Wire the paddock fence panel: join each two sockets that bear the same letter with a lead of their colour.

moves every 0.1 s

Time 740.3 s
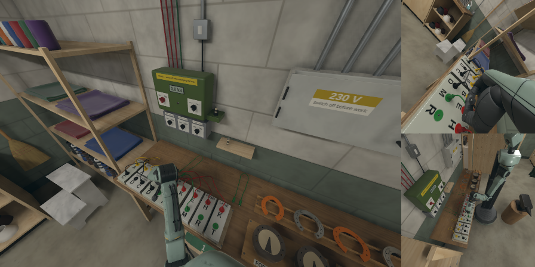C539 R446674354518596523416503553000t522548628i526559630m508554576r486551567e482670263 E438538

R461483515520503486500t502512494i502492495m500500502r500500502
R460486516520503486500t502511495i502493495m500500504r500499504
R459489517520503486500t502510495m500499505r500499505
R458495518521503485500t502512493i502491494
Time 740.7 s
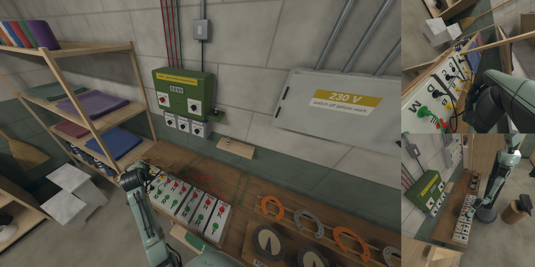C539 R429667362539579547419505559000t521549629i528560630m508553579r486551571e471668263 E438538

R457501518522503485500t503514492i500489492r500499502
R459506517521503485500t506526482i504476480
R462509516520503486500m500501498r500500498
R465511516518502487500t507526481i506475479m500501497r500501497
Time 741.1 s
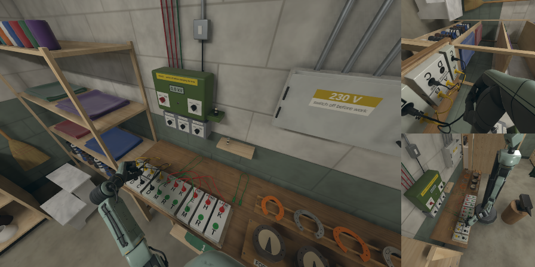C539 R412667370558550564424503565000t520550628i526560630m508553580r486550572e461666261 E438538

R468511515517501488500m500500497r500501497
R471511513515501489500m500500497r500501497
R473511513514501490500t507527481
R479509511511501492500
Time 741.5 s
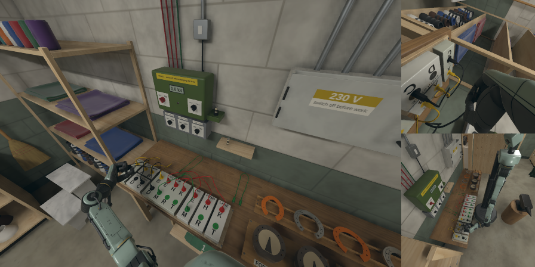C539 R399669377566523571427500568000t520550629i526560630m508553576r486551568e451662264 E438538

R485507508508500494500
R492504505504500497500
R498502502501500499500
R500501500
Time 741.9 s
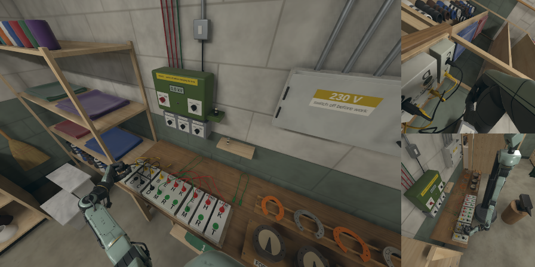C539 R394671379568514572428499569000t519550629i526560631m508554576r486551568e446659266 E438538

R500501500500499500500
hold
hold
hold
